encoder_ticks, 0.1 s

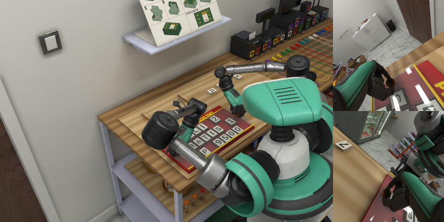R joints 123 45 -114 90 127 -109 -141, 453 -240 892, 0 1 -100, -100 -7 0, 12, tips 15 28 124, 16 66 125, 6 44 71, -10 40 64, -21 39 57. L joints 135 23 -121 108 105 -103 166, 453 139 890, 0 1 -100, 7 -100 -1, 12, tips 15 -28 124, 15 -65 125, 7 -44 72, -10 -40 64, -21 -40 57. Torso joints 164. Base. Camera -317 776 1898, 62 -48 -62, -64 -77 -5
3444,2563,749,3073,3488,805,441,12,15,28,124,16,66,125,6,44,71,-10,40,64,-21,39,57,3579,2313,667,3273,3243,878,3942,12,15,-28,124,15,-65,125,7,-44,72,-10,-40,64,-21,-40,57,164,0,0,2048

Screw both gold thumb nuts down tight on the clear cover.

3441,2578,753,3071,3506,818,488,0,16,48,118,18,50,120,6,44,69,-10,40,61,-20,40,56,3586,2323,669,3300,3211,888,3903,0,17,-47,118,18,-48,120,7,-44,69,-10,-40,61,-20,-40,56,164,0,0,2048
